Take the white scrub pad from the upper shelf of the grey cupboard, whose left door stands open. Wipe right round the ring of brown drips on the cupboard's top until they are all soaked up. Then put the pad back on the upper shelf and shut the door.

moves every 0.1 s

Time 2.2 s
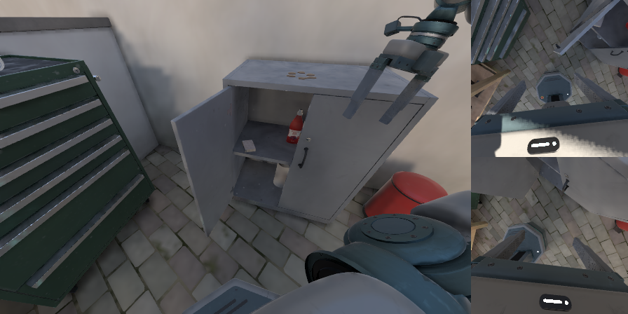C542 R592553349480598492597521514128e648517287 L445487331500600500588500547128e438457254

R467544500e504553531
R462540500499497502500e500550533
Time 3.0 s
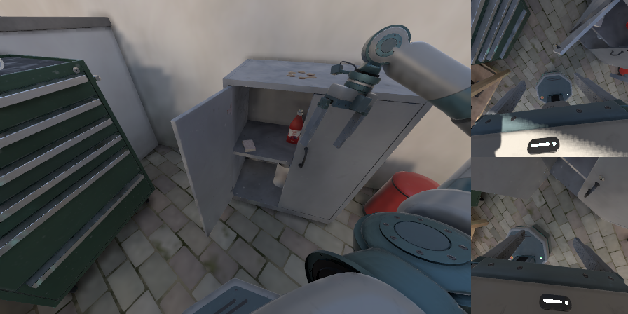C541 R570578353478597492595523522128e647548312 L448491334500600500588500547128e440461258

R457510497506494499500e479516534
R460507496506495499500e480510532 Le500499501
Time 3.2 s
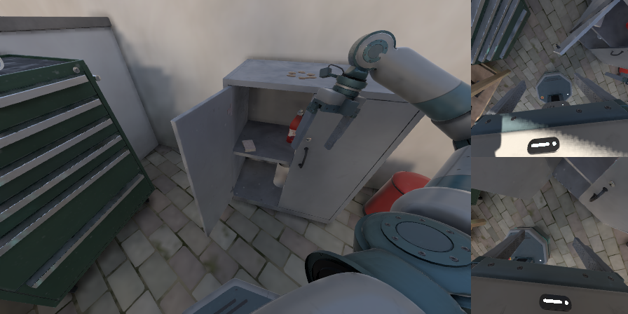C541 R563580353480598494594521526128e643551318 L448491334500600500588500547128e440461258

R463504496506495499500e479506528
R467502496506495499500e481503525
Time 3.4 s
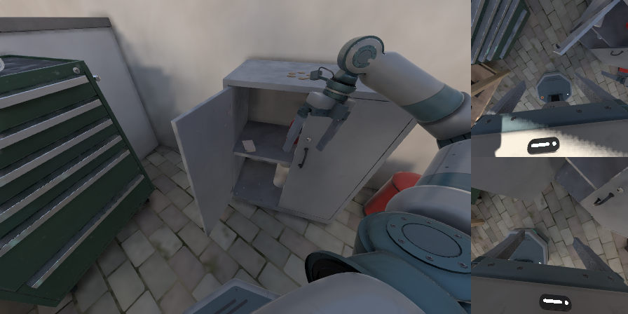C542 R555578349480598497594520529128e638548320 L445487330500600500588500547128e438456254

R471501496505495499500e482502522
R475500496505496499500e484500519
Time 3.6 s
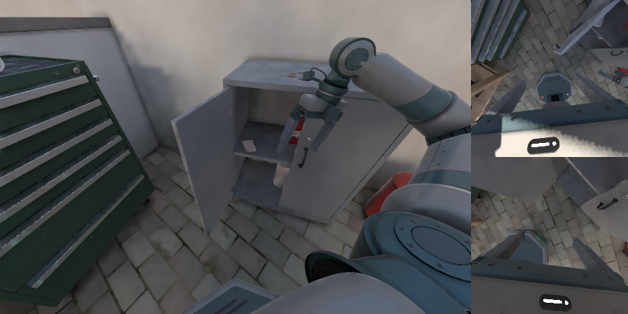C542 R550578349481598499593518532128e635549325 L445487330500600500588500547128e438456254

R480499496504497499500e486498516
R483499496503498499500
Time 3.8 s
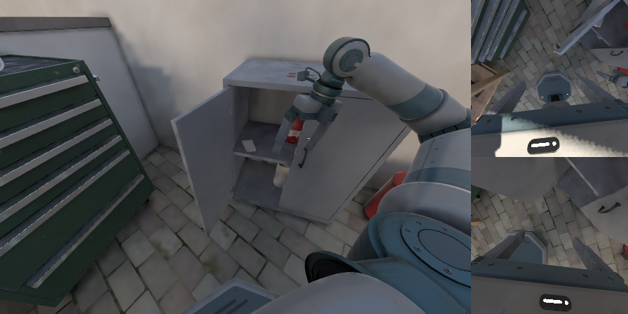C542 R546578348482598502592517534128e632548328 L445487330500600500588500547128e438457254

R488499497503498499500
R491499497
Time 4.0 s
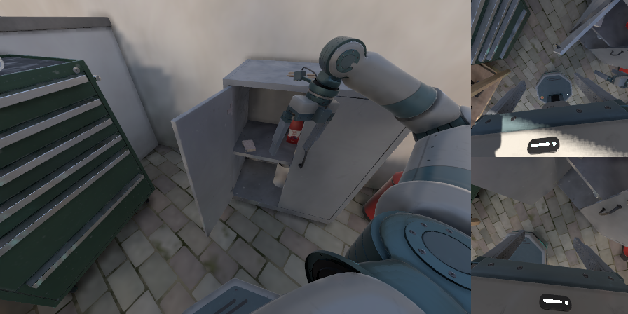C542 R544578348482598503592515536128e630548330 L445487330500600500588500547128e438456254

hold
hold
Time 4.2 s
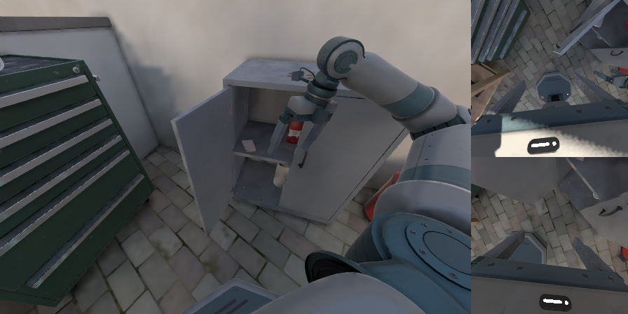C542 R543578348483598504592515536128e630548330 L445487330500600500588500547128e438456254

hold
hold
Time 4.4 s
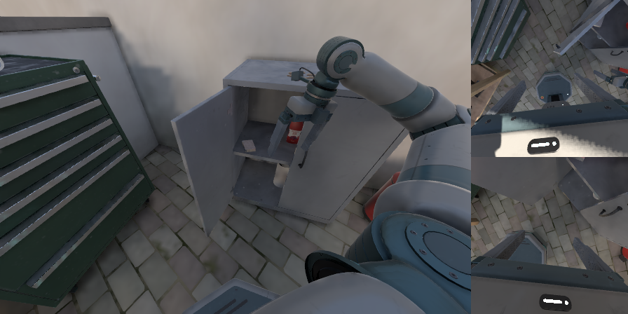C542 R543578348483598504592515536128e630548331 L445487330500600500588500547128e438456254

hold
hold
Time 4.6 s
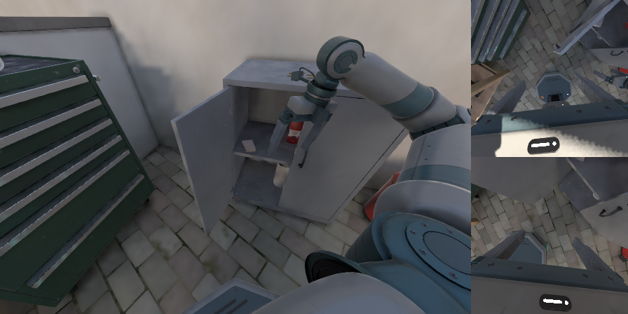C542 R543578348483598504592515536128e630548331 L445487330500600500588500547128e438456254

R500498498
hold
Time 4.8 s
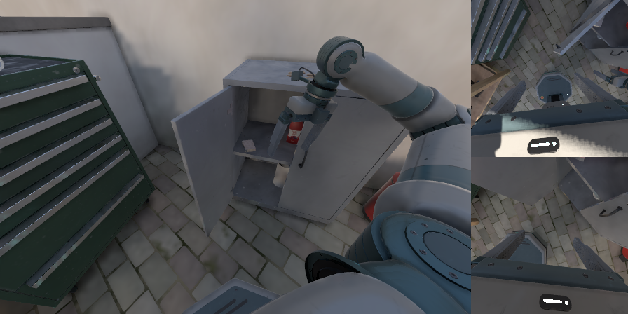C542 R543578347483598504592515536128e630548331 L445487330500600500588500547128e438456254

hold
hold
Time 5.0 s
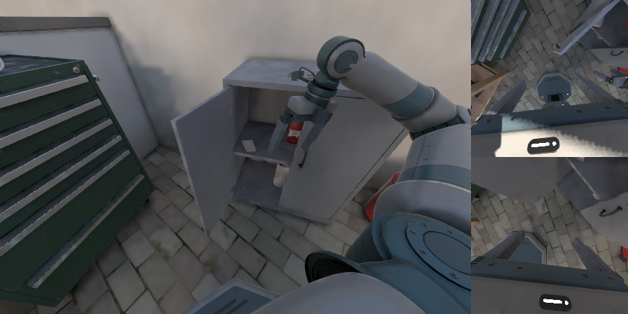C542 R543578347483598504592515536128e630548330 L445487330500600500588500547128e438456254

R497505509502501500500
R495512520504502500495
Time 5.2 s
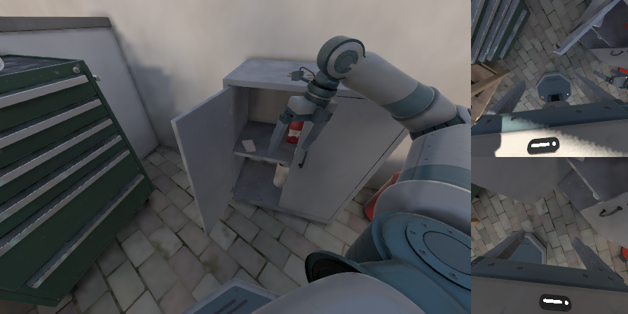C542 R543578348483598504592515536128e630548331 L445487330500600500588500547128e438456254

R491522535507503500500
R488529546510504501497
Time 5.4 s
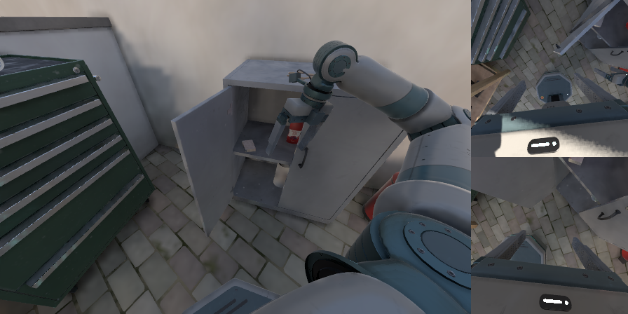C542 R542581353483598507593514535123e629549331 L445487330500600500588500547128e438456254

R487534554512505501500
R487537558514505501497
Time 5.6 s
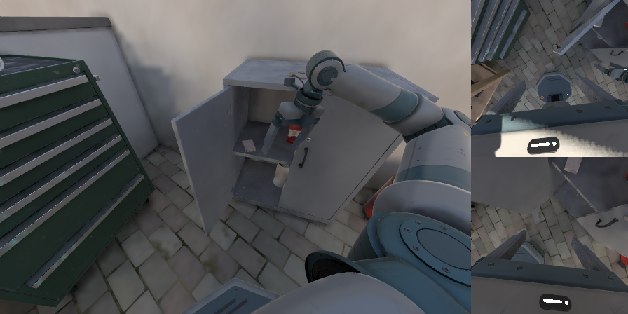C542 R540587361482598513593512534120e628551332 L445487330500600500588500547128e438456254

R486537560514505500500
R486538560514505500497e488513511
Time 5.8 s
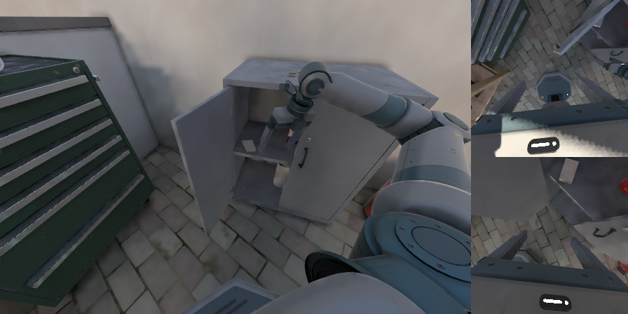C542 R538593370483596520594510532117e626553334 L445487330500600500588500547128e438456254

R486538561514506500500
R487538561514506501497
